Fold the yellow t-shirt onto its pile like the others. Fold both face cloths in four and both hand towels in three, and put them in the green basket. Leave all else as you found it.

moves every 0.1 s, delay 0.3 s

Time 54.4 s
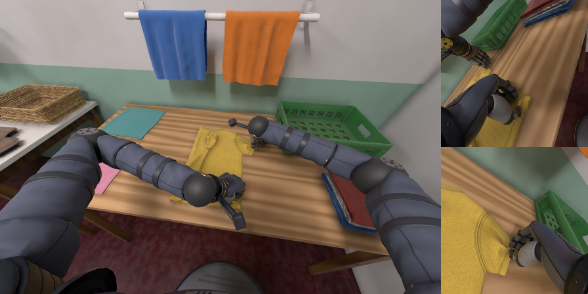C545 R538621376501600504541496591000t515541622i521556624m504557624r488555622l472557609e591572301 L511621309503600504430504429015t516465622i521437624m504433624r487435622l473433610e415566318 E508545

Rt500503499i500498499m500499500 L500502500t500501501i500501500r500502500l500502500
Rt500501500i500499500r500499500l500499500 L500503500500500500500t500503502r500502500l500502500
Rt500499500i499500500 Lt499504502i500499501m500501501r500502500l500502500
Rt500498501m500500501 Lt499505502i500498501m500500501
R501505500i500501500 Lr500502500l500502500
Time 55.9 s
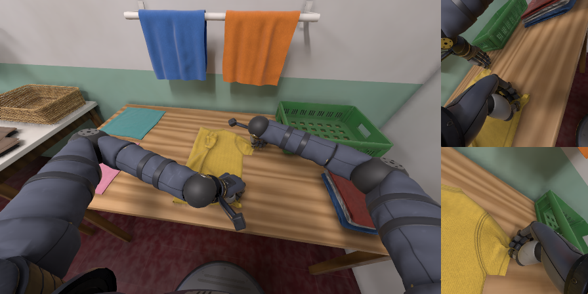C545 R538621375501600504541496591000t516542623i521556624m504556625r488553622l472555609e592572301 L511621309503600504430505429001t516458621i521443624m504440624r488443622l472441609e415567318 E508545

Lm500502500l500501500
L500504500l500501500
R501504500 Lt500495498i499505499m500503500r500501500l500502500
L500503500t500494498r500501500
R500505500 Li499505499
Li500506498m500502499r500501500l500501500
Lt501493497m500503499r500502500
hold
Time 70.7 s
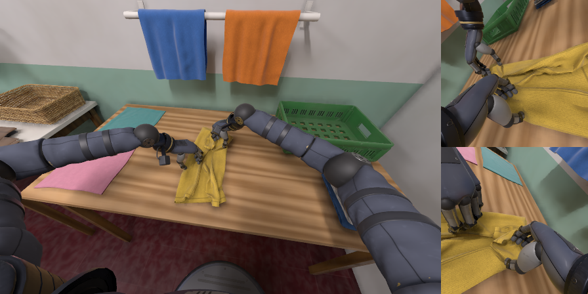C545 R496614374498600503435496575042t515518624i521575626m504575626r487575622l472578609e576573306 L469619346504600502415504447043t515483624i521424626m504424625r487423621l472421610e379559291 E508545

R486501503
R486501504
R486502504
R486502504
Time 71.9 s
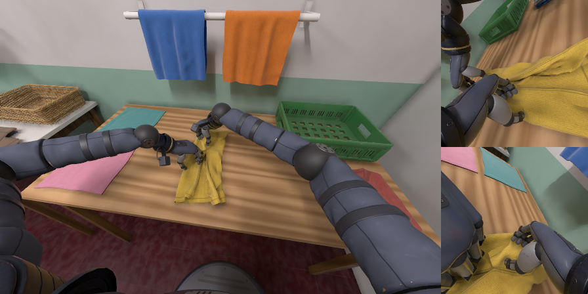C545 R477616379498600503434496575042t515518624i521575626m504575626r487575622l472578609e556568309 L469619346503600502415504447043t515482625i521424626m504424625r487423621l472421610e379559291 E508545

R494499501
R497499501 Lt500501499
hold
hold
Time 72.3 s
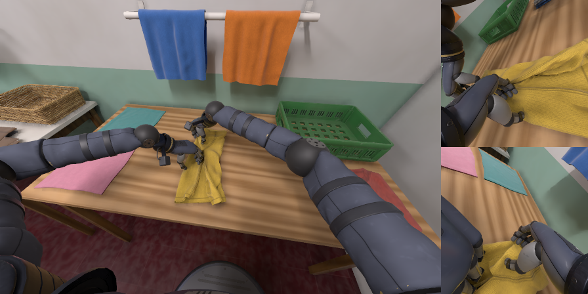C545 R472615380498600503435496575042t515518624i521575626m504575626r487575622l472578609e551566309 L469619346503600502415504447043t515482625i521424626m504424625r487423621l472421610e380559291 E508545

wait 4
L500501500
R500499500 Lt501501501
R500492499 Lm500499500
R501482497e506483503
R502473494e511477503 Li500500499
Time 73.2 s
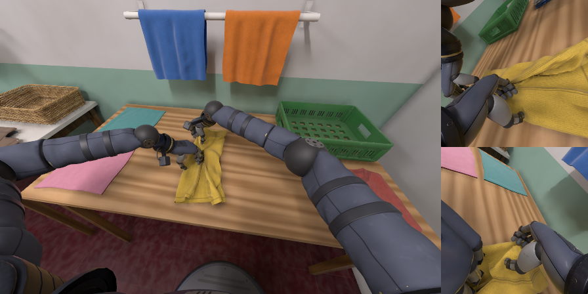C545 R472615381498600503434496575042t515518624i521575626m504575626r487575622l472578609e550566309 L469620345504600502415504447043t515483624i521424626m504424625r487423621l472421610e379559291 E508545

R504469491
R506476488
R507486487 Li500500501
R509492485 Lt500501500
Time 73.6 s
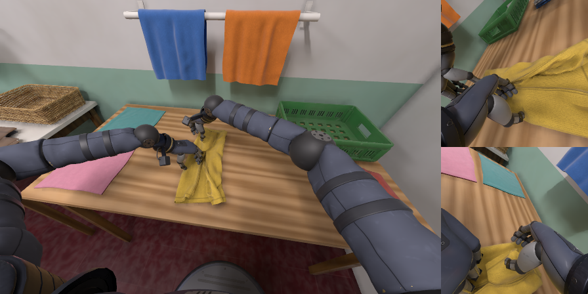C545 R473606379498600503434496575042t515518624i521575626m504575626r487575622l472578609e555558311 L469619346504600502415504447043t515482625i521424625m504423625r487423621l472421610e379559291 E508545

R511495482
R515496479
R517496478
R520497476
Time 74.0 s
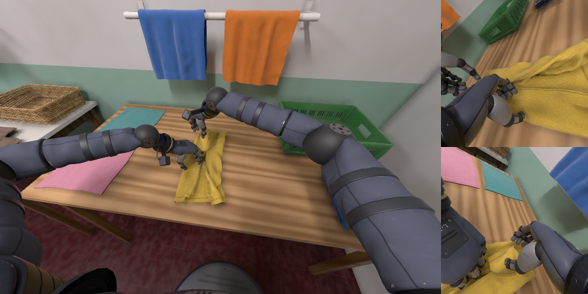C545 R476599372497600503435496575042t515518624i521575626m504575626r487575622l472578609e564556310 L469619346504600502415504447043t515482625i521424626m504423625r487423621l472421610e379559291 E508545

R522498473 Li500500499m500501500
R524498470
R526498468
R529499466
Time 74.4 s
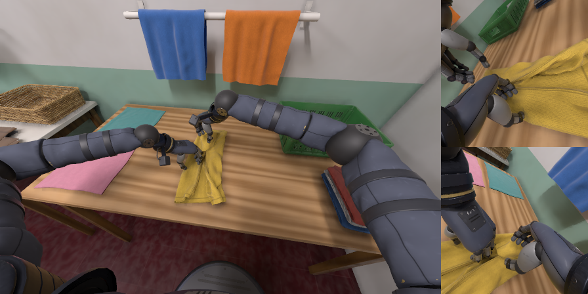C545 R485598362497600503435496576042t515518624i521575626m504575626r487575622l472578609e577555308 L469619346504600502415504447043t515482624i521424626m504423625r487423621l472421610e379559291 E508545

R530500466
R525500472 Lm500499500
R517500480 Li500500501
R508500490
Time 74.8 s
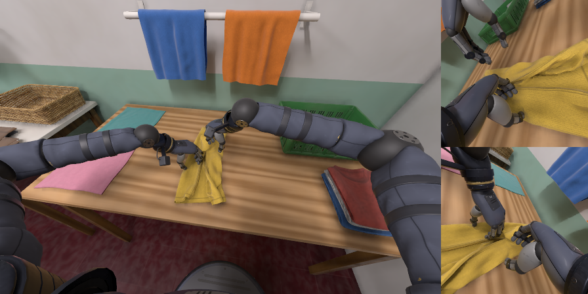C545 R497597348497600504435495576042t515518624i521575626m504575626r487575622l472578609e593556302 L469619346504600502415504447043t515483624i521424625m504424625r487423621l472421610e379559291 E508545

hold
hold
Lt501501500
R500500500
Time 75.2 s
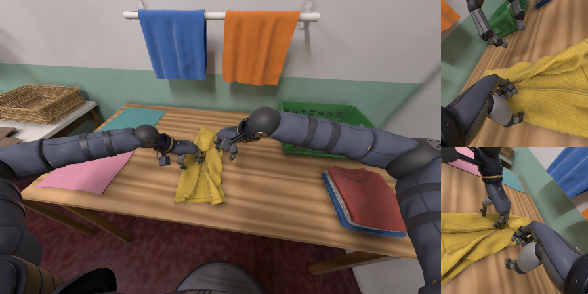C545 R503597340497600503435496575042t515518624i521575626m504575626r487575622l472578609e599556300 L469619346503600502415504447044t515483624i521424626m504424625r487423621l472421610e379559291 E508545

R502500496 Li500500499
R506501489500501500500
R510502481500503500500 Li500499499m500501500
R513503473500503500500 Li500499500
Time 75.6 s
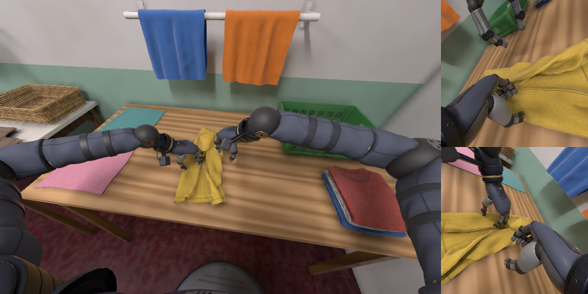C545 R503597340497600503434496575042t515518624i521575626m504575626r487575622l472578609e599556299 L469620346503600502415504447044t515483624i521424626m504424625r487423621l472421610e379559291 E508545

R513505468499503500500
R511507469499504500500 Li500500501
R507509471500504499500 L500502500
R503511472500503499500
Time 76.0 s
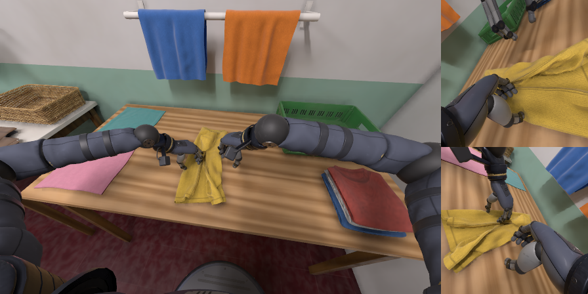C545 R508598331497600503437496578042t515518624i521575626m504575626r487575622l472578609e605558295 L469620346503600502415504447044t515483624i521424625m504424625r487423621l472421610e379559291 E508545

R500514473499503500500 L500501500t501500500m500499500
R499520475499503500500e497509500
R498521480500502499500e497512501
R497517486500502500500e495513501
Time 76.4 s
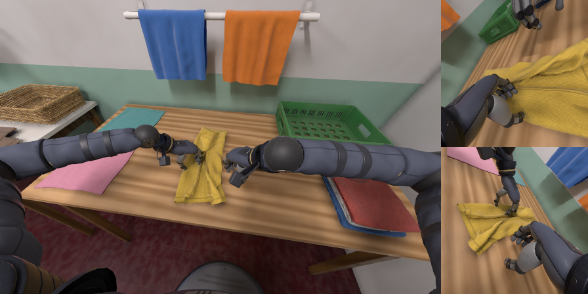C545 R511602318498600503442496581042t515518624i521575626m504575626r487575622l472578609e608561293 L469620346503600502415504447043t515483624i521424626m504424625r487423621l472421610e379559291 E508545

R498511492
R499505496
Li500500499
hold
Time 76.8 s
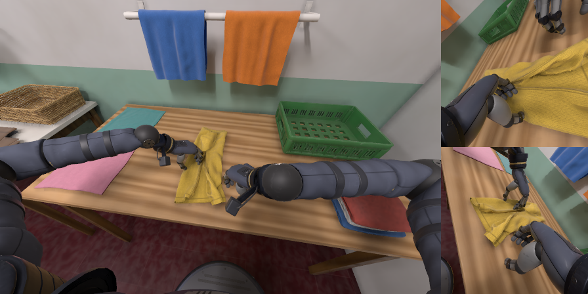C545 R510611309498600503445496583042t515518624i521575626m504575626r487575622l472578609e606566293 L469620346503600502415504447044t515483624i521424626m504424625r487423621l472421610e379559291 E508545

hold
R500504501
R500508502 Li500500501
R499512502 Lt501500501
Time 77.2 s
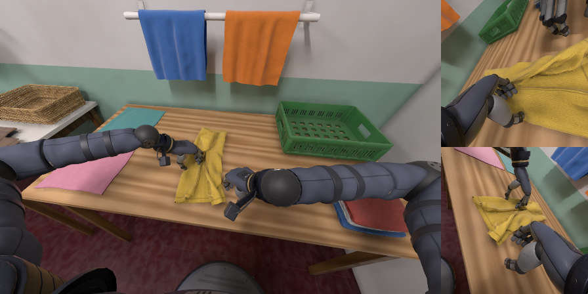C545 R510611309498600503445497583042t515518624i521575626m504575626r487575622l472578609e606566293 L469620346503600502415504447044t515483624i521424625m504424625r487423621l472421610e379559291 E508545

R498513502
R496511501
R495507501
R491504501
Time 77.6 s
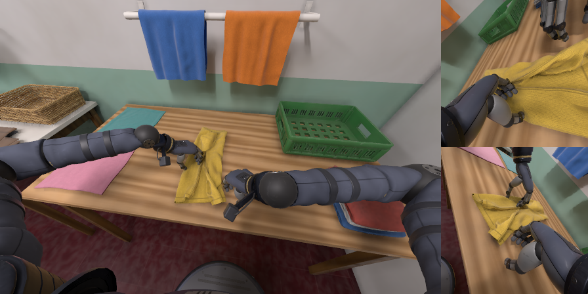C545 R510616310498600502445497583042t515518624i521575626m504575626r487575622l472578609e606570293 L469620346503600502415504447043t515482625i521424626m504424625r487423621l472421610e379559291 E508545

R487502501 Lt501501500
R485501501 L500501500
R485500501 Lt501501499
R486500501e485498510
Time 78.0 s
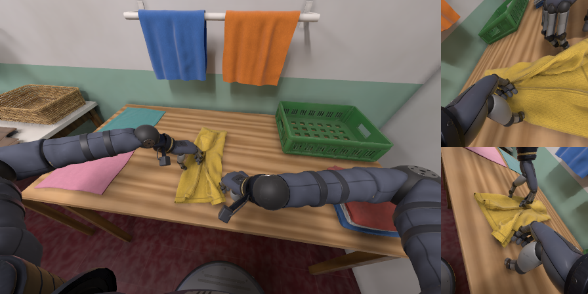C545 R506618310498600503445497583042t515518624i521575626m504575626r487575622l472578609e602572295 L469620346503600502415504447043t515482625i521424626m504424625r487423621l472421610e379559291 E508545

R487500501e485498509
R487499501
R486499501
R486500501 L500501500
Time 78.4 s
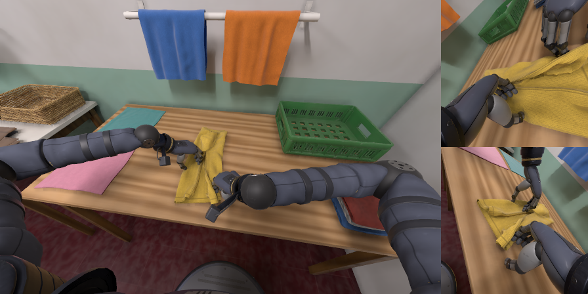C545 R500618310498600503445497583042t515518624i521575626m504575626r487575622l472578609e595572299 L469620346503600502415504447044t515483624i521424626m504424625r487423621l472421610e379559291 E508545

R487500501
R487500501 Li500500499
R486500501 Lt500500501
R486501501
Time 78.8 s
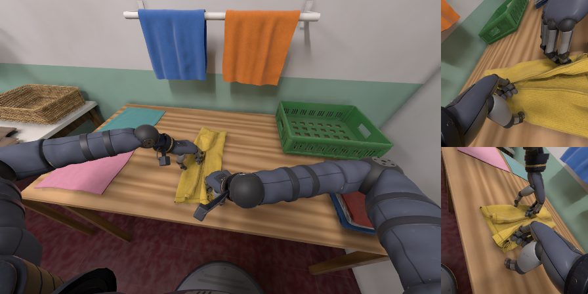C545 R493618311498600503445497583042t515518624i521575626m504575626r487575622l472578609e589573302 L469620346504600502415504448044t515483624i521424626m504424625r487423621l472421610e379559291 E508545

R487501501
R490501501 L500502500
R494501501 Lm500501500
L500501500
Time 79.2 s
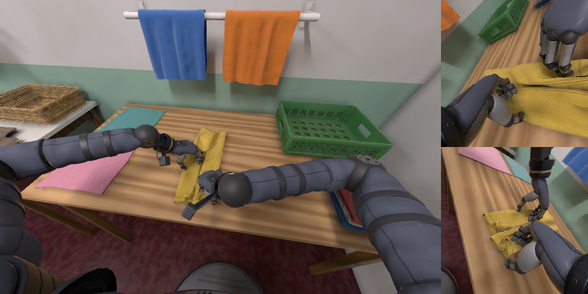C545 R487618311498600502445497583042t515518624i521575626m504575626r487575622l472578609e582574304 L469620346503600502415504447043t515482625i521424625m504424625r487423621l472421610e379559291 E508545

Li500500501
hold
Lm500500501
R500498500
R500491501
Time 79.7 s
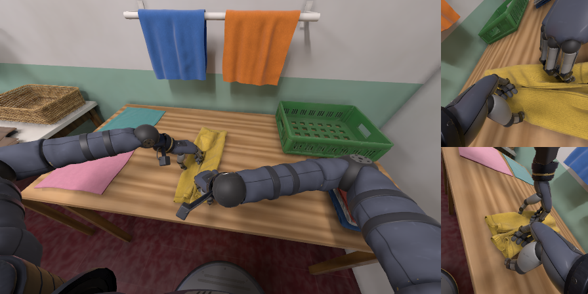C545 R486618311498600503445497583042t515518624i521575626m504575626r487575622l472578609e581574304 L469620346503600502415504447043t515482625i521424626m504424625r487423621l472421610e379559291 E508545

R499483501 Lm500499500
R499475502e498481505
R500471503
R502476505500498499500 Lt501500500
R504484507500495499500
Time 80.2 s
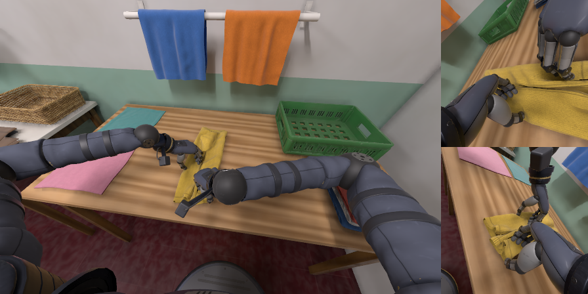C545 R486613311498600503445497583042t515518624i521575626m504575626r487575622l472578609e580570306 L469620346503600502415504447043t515482625i521424626m504424626r487423621l472421610e379559291 E508545

R508488512500494500500 Lt500501499m500500499
R512490515500494500500
R516492518500493500500
R520493522500493500500 Li500500499
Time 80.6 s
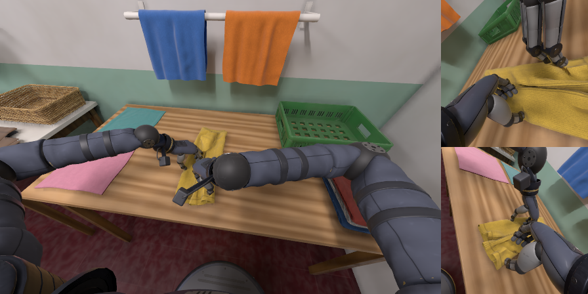C545 R487604314499600503441497581042t515518624i521575626m504575626r487575622l472578609e583564306 L469620346504600502415504447043t515482625i521424626m504424626r487423621l472421610e380559291 E508545

R524493525500494501500
R528494528500494501500 L500501500t501500501
R531496531500493500500
R532498532500493500500 Lt500497500i500501500r500505500l500505500
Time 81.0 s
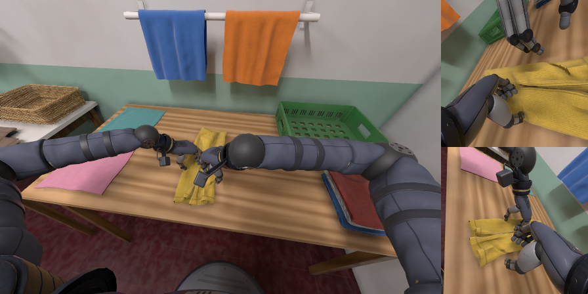C545 R494600323498600503433497574042t515518624i521575626m504575626r487575622l472578609e594562301 L469620346504600502415504447044t515483624i521424625m504424625r487423621l472421610e379559291 E508545

R526498526500495500500 L500502500t501493499i500503500m500501500
R518499518500497500500e509495494 Lt501492499i500504500m500502500
R509500509 L500501500t500495499r500502500l500502500
Lt500498500m500502500r500502500l500502500
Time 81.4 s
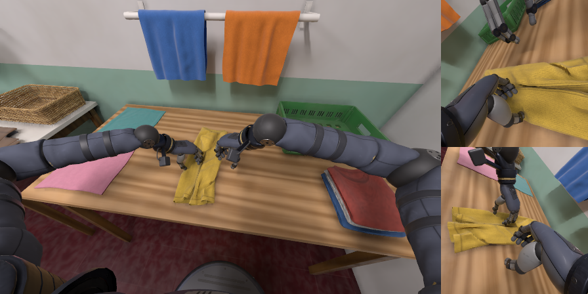C545 R508599337498600502426497567042t515518624i521575626m504575626r487575622l472578609e604561296 L468620346503600502415504447042t515482624i521424625m504424625r487426621l472424610e379559291 E508545

Lr500502500l501502500
Lt500501501r500502500l501502500
hold
L500501500t500501501r500502500l500502500
R497500497500499500500t500501500i500499500m500499500 L500498500t500502500r500501500l500501500
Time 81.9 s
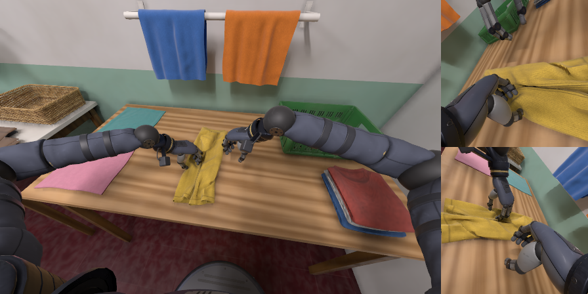C545 R511598340498600502425497566042t515518624i521575626m504575626r487575622l472578609e605560295 L469620346504600502415504447034t515476624i521427625m504426625r487431621l473429610e379559291 E508545

R492501491500496500500 L500492500t500503500i500499500r500497500l500497500
R486502484500493500500t500502500i500498500r500498500l500498500 L500485501t500503500r500495500l500495500
R481502477500490500500t500507499i500495499m500497499 L501478501i500499501r500494500l500494500
R478503475500489500500t500501500i500498500m500499500r500497500l500497500 L502479501500502500500i500500501m500501501r500498500l500498500
R477503478500489500500t500506499i500496499m500497499 L502486502500504500500
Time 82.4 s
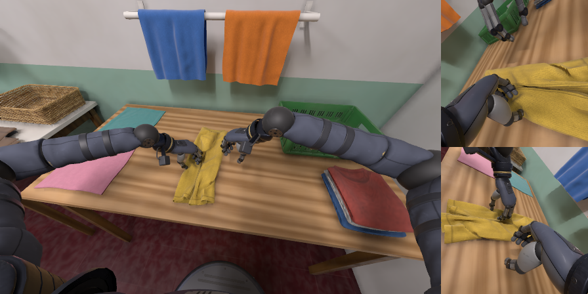C545 R509599337498600502422497563040t515519624i521574626m504574626r487575622l472578609e604561296 L469618345503600502415504447036t515479624i521427625m504427625r487430621l473428610e379558291 E508545

R477504483500489500500t499500500i499500500m500499500 L503493503500507500500t500497500i500501500m500500501r500505500l500505500
R477504485500490500500t500505500i500497500m500498500 L504497504500512500500t500499500i500501500m500501500r500501500l500501500
R478504487500491500500t500499500i500500501m500500501r500499500l500499500 L505499504500515500500t500498500i500503500r500501500l500501500
R478504488499490500500t500498500i500501500m500499500 L506499505500515500500i500502499
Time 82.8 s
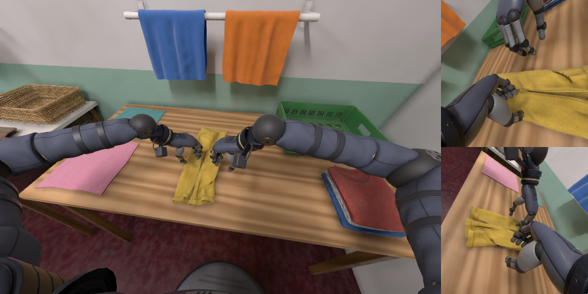C545 R499600327497600502413497549032t515524624i521570625m504572625r488572622l472574609e599562299 L469610346504600502413504451037t515480624i521427626m504427626r487427621l473425610e380557292 E508545

R478505489499490500500t500498501i500501500l500499500 L508499505500514500500t500498500i500502500m500501500
R478506490500490501500 L509500506500514500500t500494499i500503499m500503499
R479507491500490501500t500502500i500498500m500499500r500499500l500499500 L509499506500515500500t500499500i500501500m500501500r500501500l500501500e515500515
R480508491500491500500t500501500i500499500 L509499507500515501500t500495499i500503499m500502499
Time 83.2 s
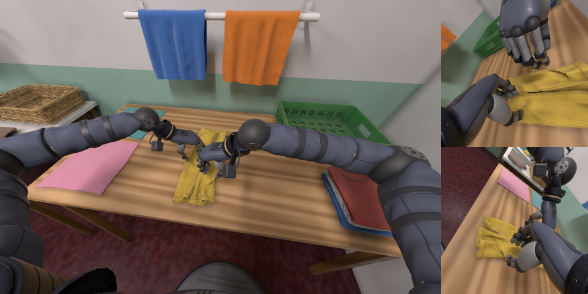C545 R489602321497600501406497535032t515524624i521570625m504571625r488571622l472574609e591564303 L472609348504600501404504471033t515477624i521429625m504428626r487428621l473427610e384558296 E508545

R481511492500491500500m500499500r500499500l500499500 L509502507500514500500t500500501i500500501m500501500r500502500l500502500
R482516493500491500500 L509506507500513500500t500495500i500502500
R486518494500493500500 L507508506500510500500t500503501i500498501m500499501
R491516496501495501500e493507501 L505509504500506500500i500499500m500500501
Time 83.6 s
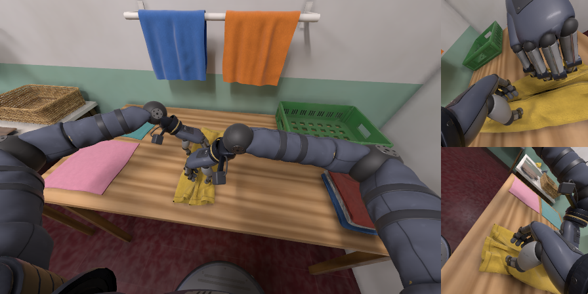C545 R480606317497600501402497521030t515524624i521569625m504570625r488570622l472573609e583567305 L476610351503600500400503494027t515473624i521432625m504430625r487429621l473427610e390559303 E508545

R495511498 L503507502501503500500
R498504499 L502503501m500501500
L500500500500500500500
hold
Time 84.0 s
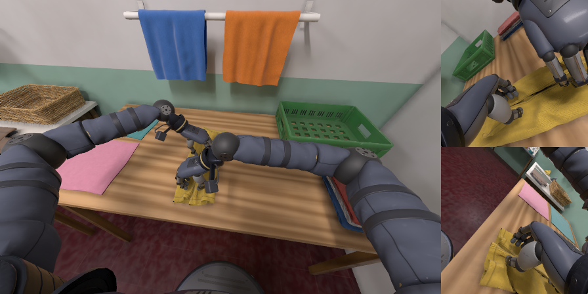C545 R474613315497600501401497511030t515524625i521569625m504569625r488570622l472572609e579570306 L478613353504600499400504507029t515475625i521431625m504430626r487431621l473429610e395562306 E508545

L500500500
R500501499 L500501500
R500503500 L501503500
R500505500 L501505500
R500507500 L502507500
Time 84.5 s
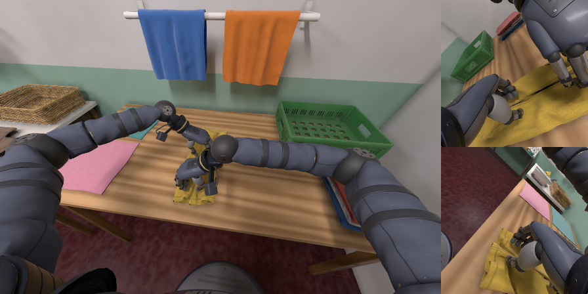C545 R474613315496600501401496511030t515524625i521569625m504569625r488570622l472572609e579570306 L479613354504600500400504507029t515476625i521431625m504431626r487431621l473429610e395562306 E508545

R500509500 L502508500
R501509501 L502509500
R501508501 L502507500
R500506500 L501505500
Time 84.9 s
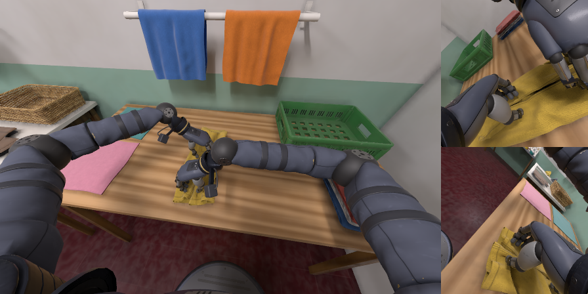C545 R474616315496600501401496511030t515524625i521569625m504569625r488570622l472572609e579572305 L479616354504600500400504507029t515476625i521431625m504431626r487431621l473429610e395563306 E508545

R500503500 L501503500
hold
hold
hold
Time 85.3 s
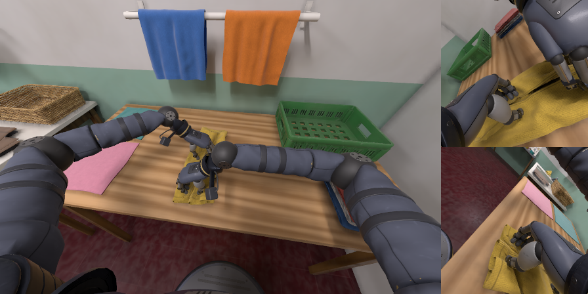C545 R474619315496600501401496511030t515524625i521569625m504569625r488570622l472572609e579573305 L480619354504600500400504507030t515476625i521431625m504431626r487431621l473429610e396564307 E508545

Rt500498500i500502500m500502500r500502500l500502500 Lt500502500i500498500m500498500r500497500l500497500
hold
Rt500497499i500502500 Li500498500
hold
Rt500495500i500503500m500503500r500503500l500503500 Lt500503500i500497500m500497500r500497500l500497500
Rt500497500
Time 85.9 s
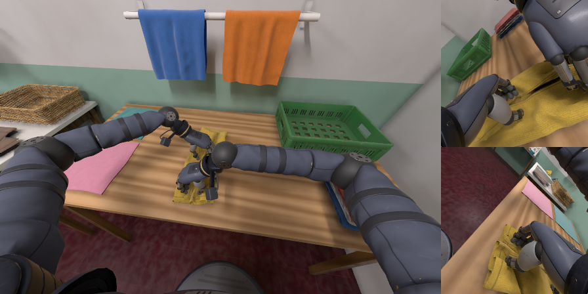C545 R474619315496600501401496511034t515523624i521571625m504571625r488572622l472574609e579573305 L480619354504600500400504507033t515477625i521429625m504429626r487428621l473426610e396564307 E508545

R501500500
hold
Rt500497500i500503500m500503500r500503500l500503500 Lt500503500i500497500m500497500r500498500l500498500
Lt500504500l500497500
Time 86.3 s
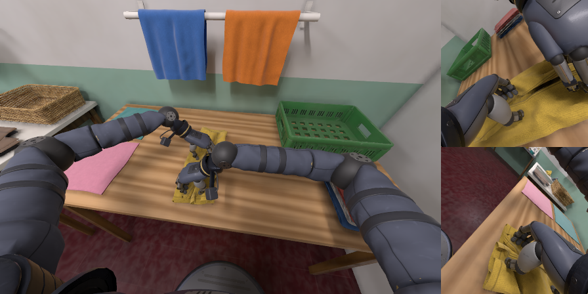C545 R474619315496600501401496511040t515519624i521574625m504574625r488575622l472577609e579573305 L480619354504600500400504507038t515480625i521426625m504426626r487425621l472423610e396564307 E508545

hold
hold
Rt500497501i500503500m500503500r500503500l501503500 Lt500503500i500497500m500497500r500497500l500497500
hold
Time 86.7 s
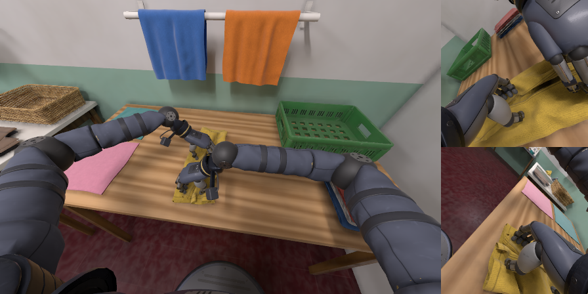C545 R474619315496600501401496511045t515517624i521577625m504577625r487577622l472579609e579573305 L480619354504600500400504507044t515483625i521424625m504424626r487423621l472420610e396564307 E508545

R501500500t500498500l500502500
Rt500499500
Rt500496500i500503500m500503500r500503500l500503500 Lt500504500i500497500m500497500r501497500l500498499
Ll500497499
Rt500496500 Lr500497500l500498500
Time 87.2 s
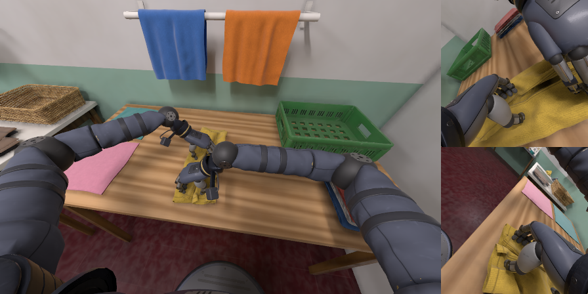C545 R475619315496600501401496511050t515515624i521579625m504579625r487580622l472582609e580573305 L480619354504600500400504507049t515485625i521421625m504421626r487421621l472418610e396564307 E508545

Rt500497500
Rt500495500i500503500m500503500r500503500l500502500 Lt500503500i500497500m500497500r500497500l500497500
R501500499t500497500
Rt500499500 Li500497500
hold
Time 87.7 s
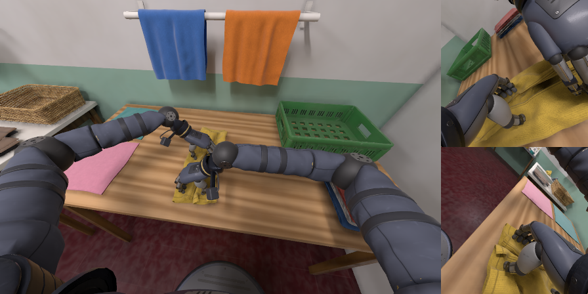C545 R475619315496600501401496511057t515510625i521582625m504582625r487583622l473585609e580573305 L480619354504600500400504507055t515488625i521418625m504418626r487417621l472415609e396564307 E508545

Rt500498500i500503500m500503500r500503500l500503500 Lt500504500i500497500m500497500r500497500l500498500
Li500497500
hold
R501500500
Rt500496500i500503500m500503500r500503500l500502499 Lt501503500i500497500m500497500r500497500l500497499
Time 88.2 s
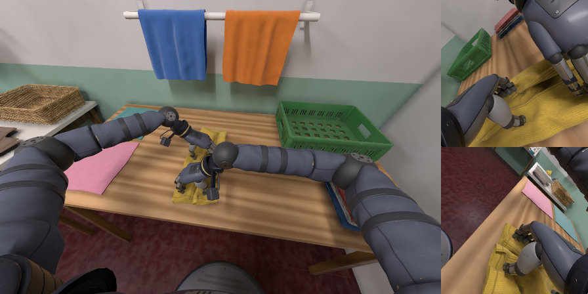C545 R475619315496600501401496511063t515508625i521586625m504586625r487587622l472589609e580573305 L480619354504600500400504507063t515492625i521414625m504414626r488414621l472411609e396564307 E508545

L501501500
hold
Rl501500500 Lt500502500
Rt500497500i500503500m500503500r500503500l501501500 Lt500505500i500497500m500496500r500497500l500498499
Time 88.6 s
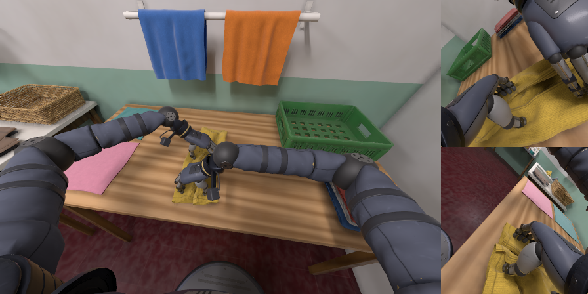C545 R475619315496600501401496511070t515504625i521589625m504589625r487590622l472591608e580573305 L480619354504600500400504507069t515495625i521411625m504411626r488410621l472408608e396565307 E508545

Rl500501500
R501501500l499502499 Lt500505500
Lt500503499
Rt500496500i500503500m500503500r500503500l500504498 Lt500505499i500496500m500496500r500497500l500498499
Lt500505499
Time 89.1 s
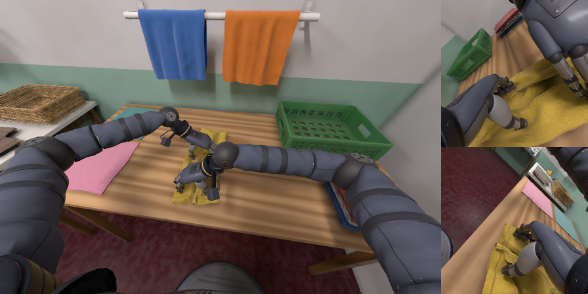C545 R475619315496600501401496511076t515501625i521592625m504592625r487593622l473593608e580573305 L480619354504600500400504507076t515499625i521408625m504408626r488407621l472406607e396565307 E508545

Rt501496500 Lm500496500
Lm500497499l501500500
Rt501495499i500503500m500503500r500503500l499506498 Lt500504500i500497500m500495499r500497500l501499500
hold
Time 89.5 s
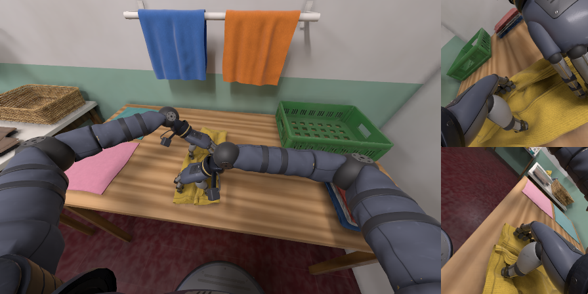C545 R475619315496600501401496511082t515498625i521595626m504595625r487596622l473593608e580574305 L480619354504600500400504507084t515504624i521405626m504404626r488404621l472404606e396565307 E508545

R501500500 Ll500497499
Lt501501500r500499500
Rt500496500i500503500m500503500r500503500l500502499 Lt501502500i500497500m500496500r500497500l499497498
Rl500502499
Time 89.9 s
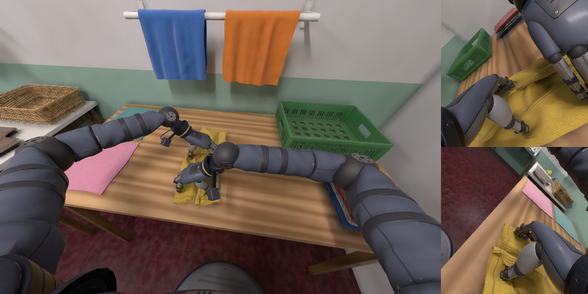C545 R475619315496600501401496511089t515494624i521598625m504598625r487599622l472598605e580573305 L480619354504600500400504507091t515508624i521402626m504400625r487402621l473402606e396565307 E508545

hold
hold
Rt500498499i500502499m500503500r500503500l500502499 Lt500503499i500498499m501497500r500497500l499495497
R501500500
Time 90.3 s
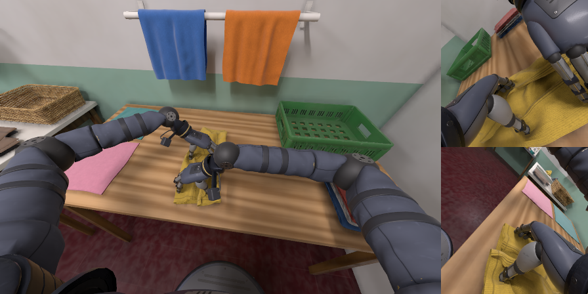C545 R476619315496600501401496511096t515490624i522601625m504601625r487601622l472601604e580573304 L480619354504600500400504507096t515509624i521399626m504397625r487399621l473403606e396565307 E508545

Rt500498499
Rt500499500
Rt500501501 Lm500499501
Lt500499501m500500501
hold
